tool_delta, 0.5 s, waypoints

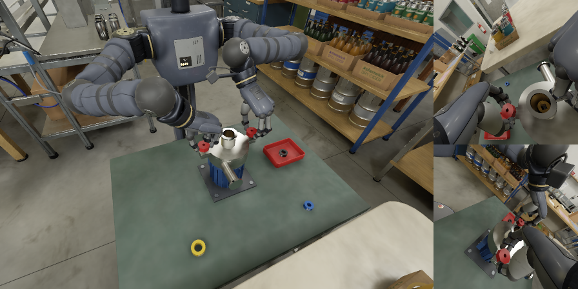R -33 397 393, 0 100 0, 84 0 55, 26, tips 15 24 124, 24 64 125, 6 66 125, -10 43 56, -22 41 51. L 111 399 453, 0 100 0, -68 0 73, 25, tips 15 -25 124, 23 -66 126, 6 -65 125, -10 -43 56, -22 -42 51. Camera 591, 1 71 70, 100 -1 0

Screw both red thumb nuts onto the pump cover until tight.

R499500505500499553485t501515496i498494498m500492497r500500500l500500500 L500500505500499553485t503483496i499510498m499507497r500500500l500500500
